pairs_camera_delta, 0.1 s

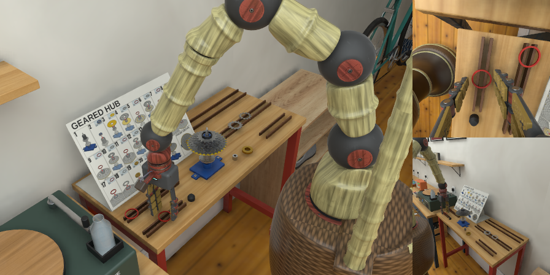R -123 217 1173, 1 80 60, -87 -29 41, 50. Base. Camera 919, -1 -80 -60

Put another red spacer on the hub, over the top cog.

position x=-1 y=+6 z=+5 rotation rx=+0.0 ry=-0.1 rz=+0.1 | base forward=+0 left=+0 turn_left=+0.0
